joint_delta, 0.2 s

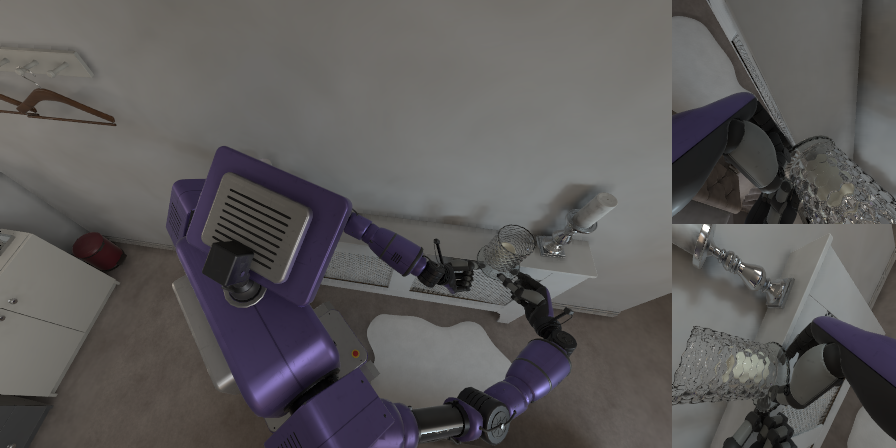R joints 51 28 -42 36 120 -56 16, 974 -318 6, -4 99 -15, 88 -4 -48, 40, tips 25 36 218, 27 126 220, 11 77 130, -17 70 115, -38 69 104. L joints 57 -5 -87 63 10 -55 -125, 918 -223 -20, 88 -47 -8, -3 -22 98, 0, tips 37 -74 141, 32 -74 215, 11 -76 130, -17 -70 116, -39 -68 105. Torso joints 583. Camera 98 -344 1336, 26 45 -85, 82 -57 -5

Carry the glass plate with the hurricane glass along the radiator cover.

R504501496497497495509501t500500500i500500500m500500500l500500500 L499500500501499499501500t500497499i501508496m500500499l500500499
